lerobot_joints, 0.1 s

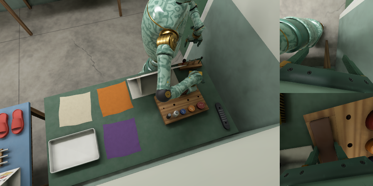R joints 35 73 -61 130 -149 93 -9, 298 -311 862, -1 1 -100, 61 -79 -1, 49. L joints 26 40 -61 135 86 -132 53, 255 154 847, 0 0 -100, 93 36 0, 110. Torso joints 361. Base. Camera 106 -910 2000, -12 37 -92, 95 31 0
{"right_j1.pos": 35.1, "right_j2.pos": 72.6, "right_j3.pos": -61.1, "right_j4.pos": 130.5, "right_j5.pos": -149.3, "right_j6.pos": 93.4, "right_j7.pos": -9.1, "right_grip.pos": 45, "left_j1.pos": 26.1, "left_j2.pos": 39.8, "left_j3.pos": -61.3, "left_j4.pos": 134.7, "left_j5.pos": 86.2, "left_j6.pos": -132.1, "left_j7.pos": 53.1, "left_grip.pos": 100, "t1.pos": 360.6, "forward.pos": 0.0, "left.pos": 0.0, "turn_left.pos": 0.0}

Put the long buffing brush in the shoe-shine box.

{"right_j1.pos": 34.6, "right_j2.pos": 72.1, "right_j3.pos": -61.4, "right_j4.pos": 129.7, "right_j5.pos": -149.7, "right_j6.pos": 92.7, "right_j7.pos": -9.0, "right_grip.pos": 35, "left_j1.pos": 26.1, "left_j2.pos": 39.8, "left_j3.pos": -61.3, "left_j4.pos": 134.7, "left_j5.pos": 86.2, "left_j6.pos": -132.0, "left_j7.pos": 53.1, "left_grip.pos": 100, "t1.pos": 360.6, "forward.pos": 0.1, "left.pos": -0.1, "turn_left.pos": 0.0}
